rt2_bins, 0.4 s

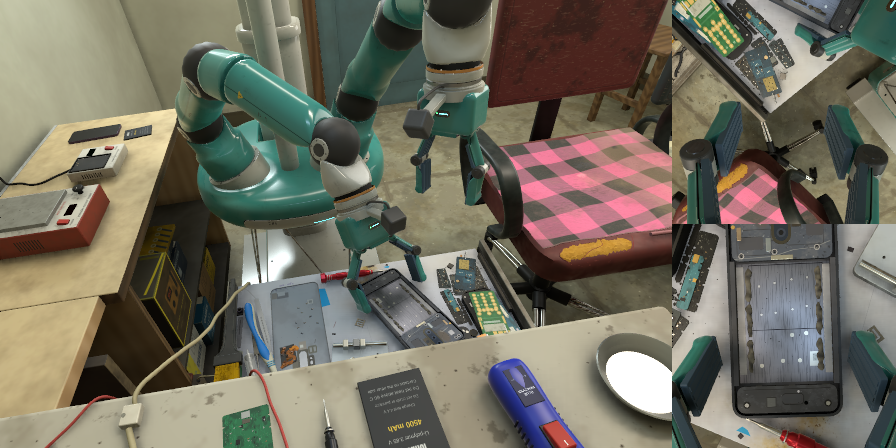R 650 145 14, 53 23 -82, 40 -92 0, 87. L 601 232 156, 16 -1 -99, -70 -71 -10, 59. Camera 1025 52 498, -75 4 -66, 13 99 -9

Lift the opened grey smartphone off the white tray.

0 128 128 128 128 128 128 85 128 128 128 128 128 128 98
